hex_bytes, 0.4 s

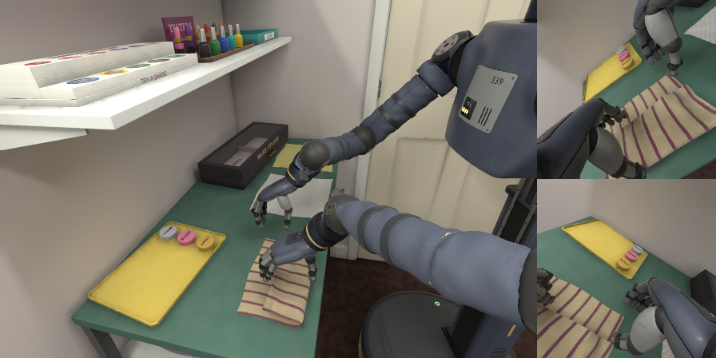R -16 491 606, -4 98 -17, -97 0 24, 48, tips 15 15 124, 21 78 126, 4 78 125, -13 79 122, -28 81 110. L 21 512 457, 0 100 0, 96 0 -29, 82, tips 15 2 125, 21 -95 127, 4 -95 125, -13 -96 121, -27 -93 108. Base. Camera 1021, -3 50 87, 100 6 0

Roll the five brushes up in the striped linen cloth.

8008008008008008007DB80080080080080080080080080080080080080080080081080A87A8008008004BA80079B80C7FC81E8147FF823800800800800800800800800800800
